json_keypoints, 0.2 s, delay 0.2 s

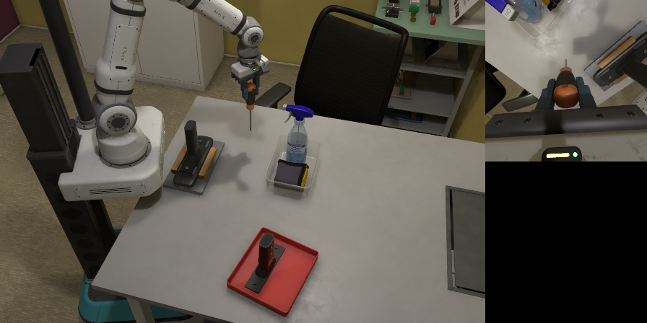R 468 131 261, 1 0 -100, -86 -50 -1, 31. Base. Camera 370 -1079 1199, 4 69 -72, 100 -7 -1
{"arm": {"points": [467.5, 130.4, 381.5, 490.7, 143.8, 261.7, 446.2, 117.9, 261.3]}, "base": [0.0, 0.0, 0.000]}

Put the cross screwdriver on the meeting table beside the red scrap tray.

{"arm": {"points": [468.4, 127.3, 382.6, 489.3, 139.3, 262.8, 449.0, 116.2, 262.5]}, "base": [0.2, 0.0, 0.000]}
